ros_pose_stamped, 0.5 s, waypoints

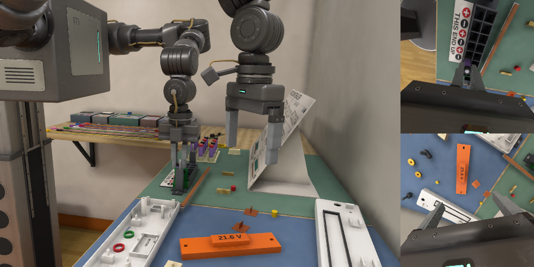R 570 -321 193, 0 0 -100, -50 86 -1, 110. L 411 -68 67, 0 0 -100, 99 -14 0, 16. Camera 494 -833 337, -3 97 -23, 100 4 3
right_pose: {position: {x: 0.5704, y: -0.3210, z: 0.1928}, orientation: {x: -0.261, y: 0.965, z: -0.003, w: 0.001}}
right_gripper: {position: 0.1100}
left_pose: {position: {x: 0.4109, y: -0.0681, z: 0.0674}, orientation: {x: -0.756, y: -0.655, z: -0.001, w: 0.002}}
left_gripper: {position: 0.0156}

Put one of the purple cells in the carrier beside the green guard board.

right_pose: {position: {x: 0.5705, y: -0.3208, z: 0.1929}, orientation: {x: -0.261, y: 0.965, z: -0.003, w: 0.001}}
left_pose: {position: {x: 0.4113, y: -0.0684, z: 0.0608}, orientation: {x: -0.756, y: -0.655, z: -0.001, w: 0.000}}
left_gripper: {position: 0.0256}
